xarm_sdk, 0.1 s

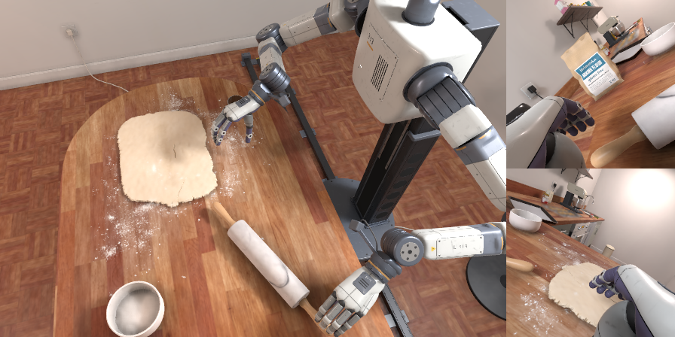R 547 -4 101, 31 30 -90, 93 11 35, 88, tips 15 -5 124, 21 98 126, 4 98 126, -12 98 122, -28 99 105. L 449 541 74, 42 20 -88, -80 -37 -47, 62, tips 15 -8 124, 21 -85 125, 4 -85 125, -13 -85 122, -28 -88 109. Camera 674 707 949, -15 -56 -81, -96 27 -1
right.set_servo_cartesian([547.2, -4.0, 101.1, 158.6, -14.1, 102.2])
right.set_gripper_position(780)
right.move_thumb(15.3, -4.8, 124.4)
right.move_index(20.8, 98.4, 125.8)
right.move_middle(3.8, 98.2, 125.7)
right.move_ring(-12.2, 98.4, 122.0)
right.move_little(-28.0, 98.6, 105.4)
left.set_servo_cartesian([448.7, 540.7, 74.2, -152.1, 0.0, -65.2])
left.set_gripper_position(548)
left.move_thumb(14.9, -8.1, 123.9)
left.move_index(21.4, -84.8, 125.2)
left.move_middle(3.9, -85.3, 125.0)
left.move_ring(-12.7, -85.4, 121.9)
left.move_little(-27.6, -88.2, 109.2)

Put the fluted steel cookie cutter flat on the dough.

right.set_servo_cartesian([531.5, -55.8, 101.0, 161.3, -18.0, 98.0])
right.set_gripper_position(782)
right.move_thumb(15.3, -4.8, 124.3)
right.move_index(20.7, 98.5, 125.8)
right.move_middle(3.8, 98.4, 125.7)
right.move_ring(-12.1, 98.6, 122.0)
right.move_little(-28.0, 98.7, 105.5)
left.set_servo_cartesian([445.2, 539.2, 83.6, -150.7, 0.2, -65.2])
left.set_gripper_position(556)
left.move_thumb(14.7, -8.0, 123.9)
left.move_index(21.3, -84.1, 125.2)
left.move_middle(3.8, -85.5, 125.0)
left.move_ring(-12.7, -85.3, 122.0)
left.move_little(-27.4, -88.2, 109.3)
